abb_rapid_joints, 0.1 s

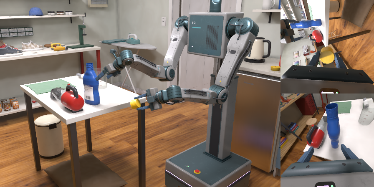R joints 41 -15 76 -60 -92 -116, 745 -252 998, 34 -71 -62, -93 -35 -11, 93. L joints 25 -4 81 56 -69 12, 714 38 908, 46 -81 -36, 6 44 -90, 48. Torso joints 766. Camera 1520 1070 1389, -59 -74 -31, -78 63 -1
T_ROB_R: MoveAbsJ [40.9,-15.2,76.5,-59.8,-91.8,-116.1], vmax, fine, tool0;
T_ROB_R: g_MoveTo 92.6;
T_ROB_L: MoveAbsJ [25.5,-3.9,80.6,55.9,-69.4,11.6], vmax, fine, tool0;
T_ROB_L: g_MoveTo 48.0;
Set_torso [766.2];

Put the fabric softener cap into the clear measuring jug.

T_ROB_R: MoveAbsJ [41.8,-15.3,76.6,-47.6,-95.8,-114.9], vmax, fine, tool0;
T_ROB_L: g_MoveTo 38.1;
